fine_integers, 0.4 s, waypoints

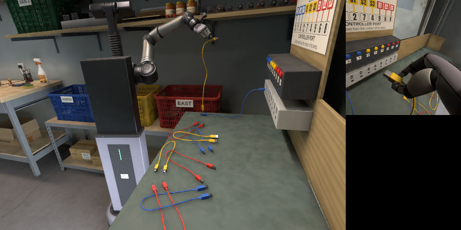R 102 -524 470, -3 -62 -79, -99 -11 13, 4, tips 13 27 104, 13 50 105, 6 38 52, -8 36 46. Base. Camera -1060 -458 521, 91 14 -39, 12 -99 -7
10237,-52365,47046,19472,-16620,5384,424,1287,2701,10393,1318,4986,10478,550,3784,5246,-822,3601,4636,0,0,0

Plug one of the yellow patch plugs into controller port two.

9578,-52432,46172,19473,-16625,5385,0,1368,3702,10096,1445,4024,10153,547,3790,5246,-817,3511,4711,29,-2,2
